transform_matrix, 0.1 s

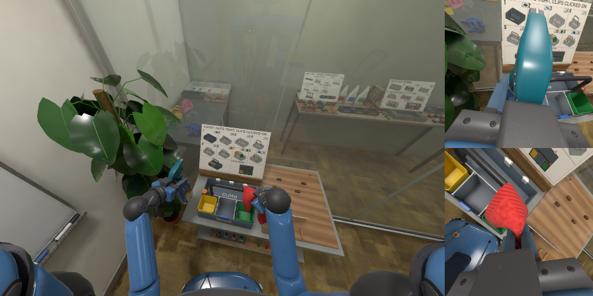R 413 -161 315, 44 1 -90, 60 -75 29, 13. L 489 189 357, 79 -38 -48, -43 -90 0, 38. Base. Camera 111 -1 936, 71 0 -70, 0 -100 0
right matrix: 0.669 0.597 0.444 0.413 0.664 -0.748 0.006 -0.161 0.335 0.291 -0.896 0.315; gripper: 0.013
left matrix: 0.431 -0.431 0.793 0.489 -0.208 -0.902 -0.377 0.189 0.878 -0.003 -0.479 0.357; gripper: 0.038
base: 0.000 0.000 0.000

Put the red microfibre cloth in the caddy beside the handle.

right matrix: 0.572 0.671 0.471 0.447 0.787 -0.611 -0.086 -0.118 0.230 0.420 -0.878 0.326; gripper: 0.004
left matrix: 0.430 -0.432 0.793 0.489 -0.208 -0.902 -0.379 0.190 0.879 -0.002 -0.477 0.358; gripper: 0.028
